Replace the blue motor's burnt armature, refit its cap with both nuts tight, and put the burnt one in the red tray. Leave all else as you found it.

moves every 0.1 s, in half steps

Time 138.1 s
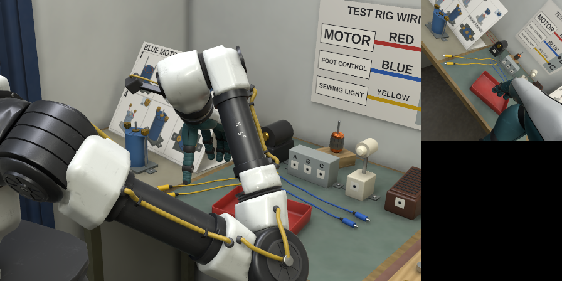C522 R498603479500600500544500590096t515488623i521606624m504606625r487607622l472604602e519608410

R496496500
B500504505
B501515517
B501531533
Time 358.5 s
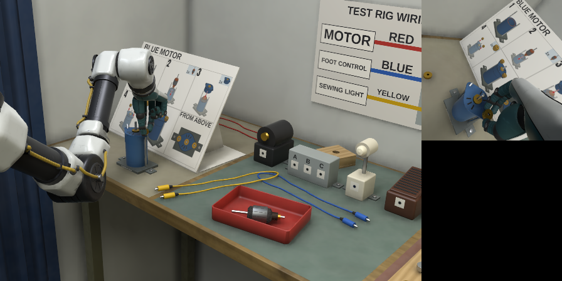C522 R462623579499600500529501596013t514532624i524560626m506560625r490540565l479539559e436616492

R496496498500628500500t502514496i499494498r500500497
R497494499499628498500i499493498m499495498r500500497l501500497
R498494501499630498500t504512497r500500497
R498494501499626498500i498493498r500500497l500500498
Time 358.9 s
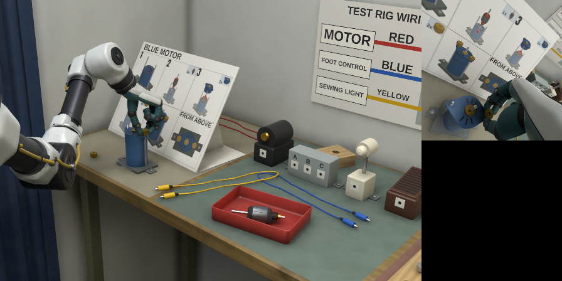C522 R462623579499600500590501544011t513533624i524559625m506559624r491540562l479539555e421612499

R499494498501622497500r500500497l500500498
R499494498499604498500
R499494498499586498500r500501497l500501498
R500494500499574498500
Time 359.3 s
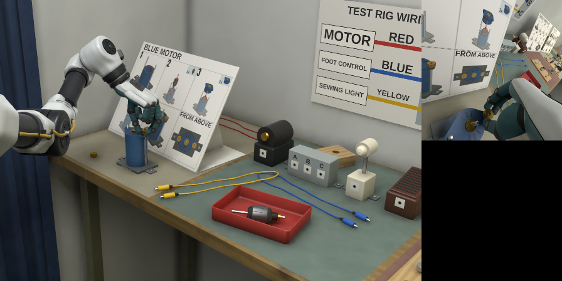C522 R462623579499600500598501481011t513533624i524560626m505559624r491540558l479540553e417598508

R499494498499562498500t503508498i499496499m500498499r500500499
R499494498500538500500t501501500i500499500m500499500r500499501l500499501
R499494498500508500500t500498500i500502500m500502500
R499494498500472500500t500496500i500504500m500504500r500500501
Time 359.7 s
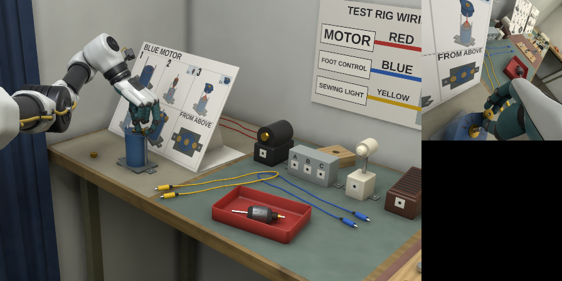C522 R462623580500600500592500461014t513531625i524560626m505560625r491539559l479539553e418586513

R498494497500446500500t501496500i500504500
R497496495500432500500
R500496496502420499500t501499500i500503500r500500502l500500502
R500496496502402499500t501500500i500501500m501501501
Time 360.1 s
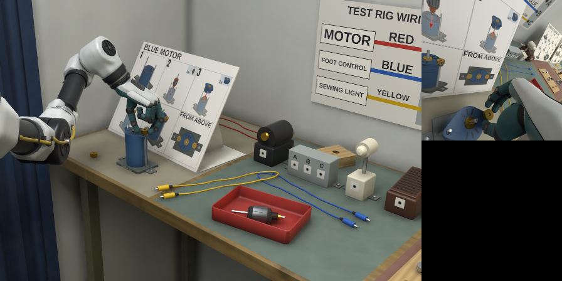C522 R462622580499600500600501508021t514528624i524565626m505564625r491540560l479539554e417602506

R498496497500384500500r499501504l500501504
R498496497499376498500m501501500r499501504l500500503
R499496498500374500500m500501500l500500504
R499496498502372499500r500500502l500500502
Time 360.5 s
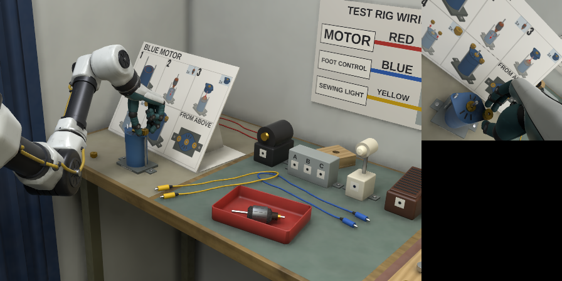C522 R462623579500600499563501577022t514528624i524565626m506565625r490540564l478539559e424614497

R497494499502370499500t501506500i500493499m500495500r500500502
R497494499500372500500m500495500
R497494499501396502500i500494500m500495500
R499494498501442502500t500500499i499500500m500495500
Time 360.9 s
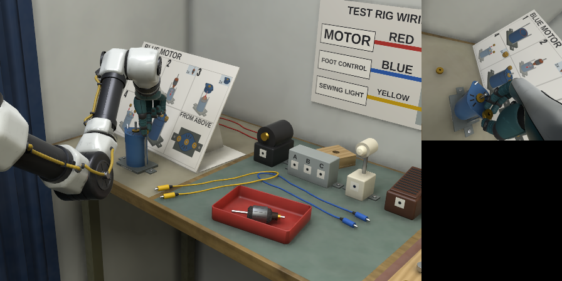C522 R462622580500600500494500600014t516531625i524560626m506560625r490540566l478539559e439614492

R498496497501506502500m500495500
R496496498500566500500t499504499i499496499m500499499l501500500
R496496498500608500500t500510498i500493498m500498498r500500499l501500499
R496496498500626500500t501513497i500492498m500497497r500500497l501500497
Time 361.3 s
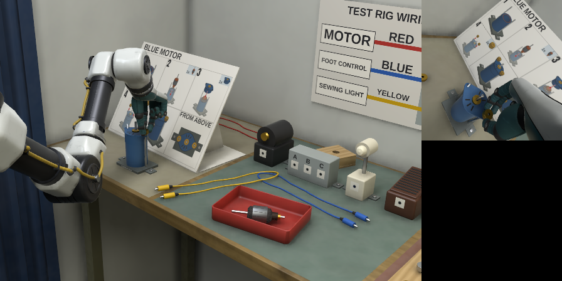C522 R462623579500600500536500593013t514532624i524560626m506560625r490540566l479539559e434616493

R497496499500630500500t503513497i499493498m500494497
R497496499500628500500t504513496r500500497
R497496499499628498500t504514496m499493497r500500497l501500498
R497496499499624498500i498493498l501501498
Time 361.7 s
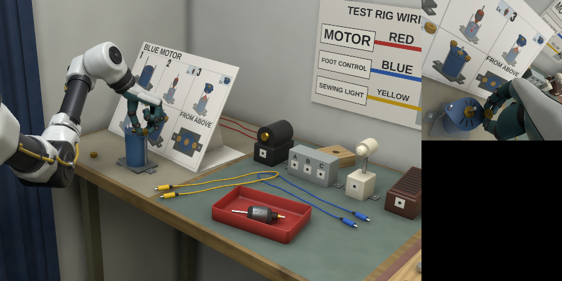C522 R462623579499600500593501537011t514532624i524559626m506559625r490540562l479539556e420611500

R497494499499616498500t504514496m499494498r500500497l500500498
R499494498499596498500r500500497l500500498
R499494498499580498500
R499494498500572500500t505514496r500501497l500501498
